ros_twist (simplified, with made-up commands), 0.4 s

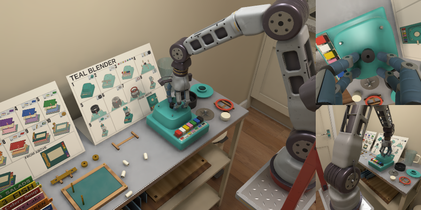R 804 127 120, 2 2 -100, 94 -33 1, 34, tips 18 -25 147, 18 25 146, -18 24 147, -18 -24 147. Base. Camera 139 881 924, 56 -54 -63, -68 -73 2

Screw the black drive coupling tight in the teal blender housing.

twist: {linear: {x: 0.036, y: 0.004, z: -0.001}, angular: {x: -0.01, y: 0.00, z: 2.06}}
gripper: {position: 0.034}
thumb: {thumb_x: 0.000, thumb_y: 0.000, thumb_z: 0.000}
index: {index_x: 0.000, index_y: 0.000, index_z: 0.000}
middle: {middle_x: 0.000, middle_y: 0.000, middle_z: 0.000}
ring: {ring_x: 0.000, ring_y: 0.000, ring_z: 0.000}
cmd_vel: {linear: {x: 0.000, y: 0.000}, angular: {z: 0.000}}
